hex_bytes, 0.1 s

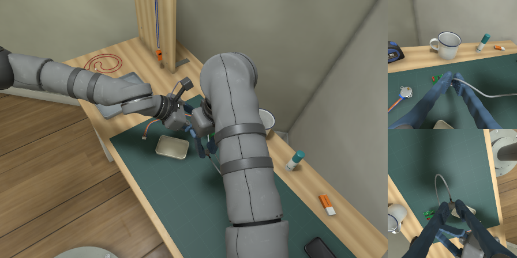R 70 533 318, -4 100 4, -90 -2 -44, 14. L 97 608 447, 82 56 13, 20 -6 -98, 2. Camera 1496, 6 81 58, 100 -7 0

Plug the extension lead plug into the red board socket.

7F98268887EA7EF722ECC7FC7D08438487CD7D3FF3
